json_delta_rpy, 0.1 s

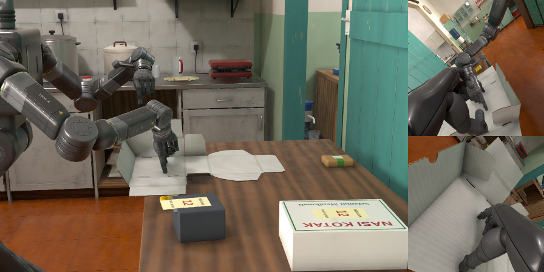R 485 -18 15, 15 0 -99, 1 100 1, 67, tips 15 -9 124, 15 101 125, 6 44 73, -10 41 65, -21 39 59. L 402 155 193, 1 -38 -93, -4 93 -38, 29, tips 16 -16 107, 16 -77 107, 6 -44 74, -10 -40 66, -22 -39 60. Base. Camera 505 -1779 543, 6 97 -24, 100 -7 -1

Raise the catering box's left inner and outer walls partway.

{"right": {"position": {"x": -0.7, "y": -0.6, "z": 1.2}, "rotation": {"roll": -0.3, "pitch": 0.2, "yaw": 0.0}, "grip": 0.69, "thumb": {"thumb_x": -0.1, "thumb_y": -1.8, "thumb_z": -0.4}, "index": {"index_x": -0.2, "index_y": 1.4, "index_z": -0.4}, "ring": {"ring_x": -0.4, "ring_y": 0.0, "ring_z": 0.9}}, "left": {"position": {"x": 13.2, "y": -15.3, "z": -4.5}, "rotation": {"roll": 2.4, "pitch": -2.1, "yaw": 0.0}, "grip": 0.38, "thumb": {"thumb_x": -0.5, "thumb_y": 4.3, "thumb_z": 6.6}, "index": {"index_x": -0.5, "index_y": -5.4, "index_z": 7.5}}}
